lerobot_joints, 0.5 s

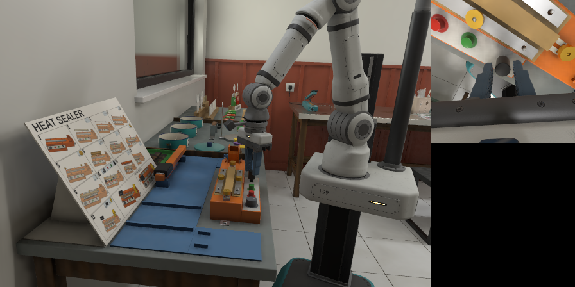R joints 45 10 136 0 34 168, 308 -244 875, 0 0 -100, -54 -84 0, 28. Torso joints 428. Base. Camera 1154 49 1201, -86 -43 -27, -45 89 3
{"j1.pos": 44.6, "j2.pos": 10.5, "j3.pos": 135.7, "j4.pos": 0.2, "j5.pos": 33.8, "j6.pos": 167.9, "grip.pos": 26, "t1.pos": 428.3, "forward.pos": 0.0, "left.pos": 0.0, "turn_left.pos": 0.0}

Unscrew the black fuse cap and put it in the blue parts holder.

{"j1.pos": 44.7, "j2.pos": 11.3, "j3.pos": 136.1, "j4.pos": 0.3, "j5.pos": 32.4, "j6.pos": 167.9, "grip.pos": 0, "t1.pos": 428.3, "forward.pos": 0.0, "left.pos": 0.0, "turn_left.pos": 0.0}
